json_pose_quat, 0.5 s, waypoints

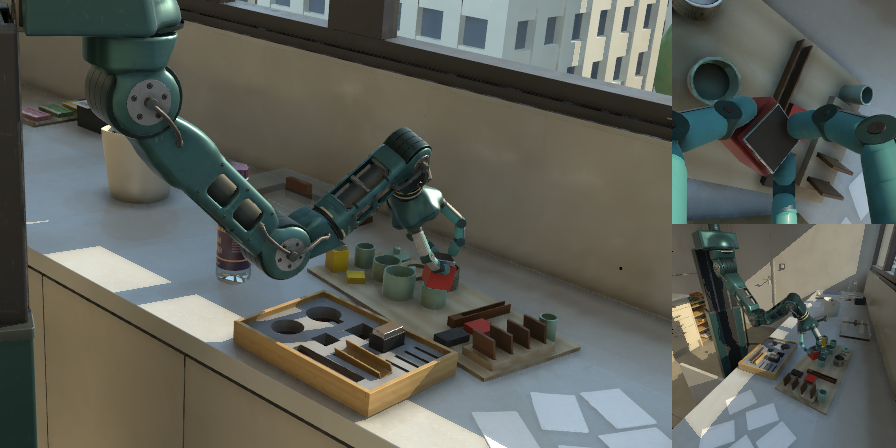R 653 144 994, 58 -9 -81, 24 -93 28, 33, tips 0 -31 152, 10 6 145, -28 16 152. Base. Camera -145 -1353 1663, 34 87 -35, 94 -34 7
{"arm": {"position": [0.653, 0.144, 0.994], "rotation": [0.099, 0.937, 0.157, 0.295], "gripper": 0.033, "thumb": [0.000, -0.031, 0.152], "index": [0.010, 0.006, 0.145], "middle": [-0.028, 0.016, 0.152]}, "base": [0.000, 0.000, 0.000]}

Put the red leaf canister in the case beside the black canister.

{"arm": {"position": [0.546, 0.094, 0.990], "rotation": [0.206, 0.940, -0.104, 0.251], "gripper": 0.019, "thumb": [0.000, -0.016, 0.146], "middle": [-0.009, 0.005, 0.144]}}
